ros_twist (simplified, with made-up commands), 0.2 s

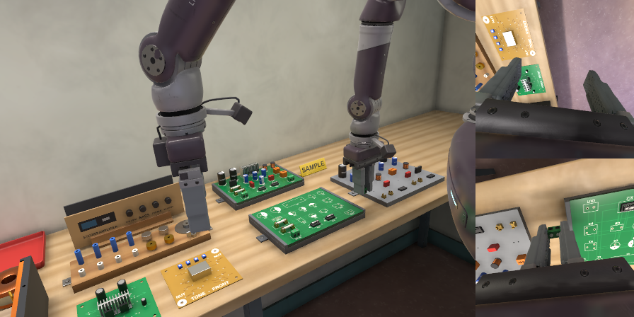R 314 -291 57, -1 -1 -100, 57 82 -1, 19. L 494 178 235, 0 0 -100, -59 81 0, 94. Base. Camera 205 538 482, 47 -81 -36, -88 -46 -11

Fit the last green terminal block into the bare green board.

right_twist: {linear: {x: 0.072, y: 0.169, z: -0.023}, angular: {x: 0.00, y: 0.00, z: 0.00}}
right_gripper: {position: 0.000}
left_twist: {linear: {x: -0.001, y: 0.002, z: 0.000}, angular: {x: 0.00, y: 0.00, z: 0.00}}
left_gripper: {position: 0.094}
cmd_vel: {linear: {x: 0.000, y: 0.000}, angular: {z: 0.00}}
